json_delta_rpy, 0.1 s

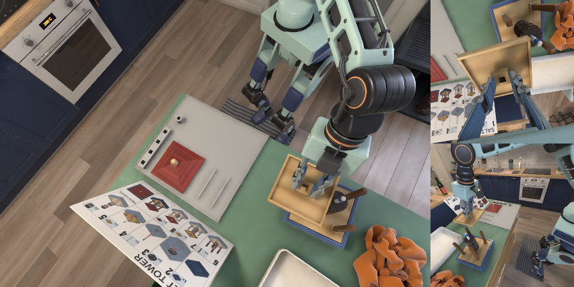R 501 478 303, 31 13 -94, -39 92 -1, 31. Base. Camera 679 473 879, -13 -35 -93, -78 62 -13

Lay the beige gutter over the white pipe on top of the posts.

{"arm": {"position": {"x": -13.8, "y": 17.1, "z": 8.7}, "rotation": {"roll": 0.0, "pitch": 0.1, "yaw": 0.6}, "grip": 0.00}}
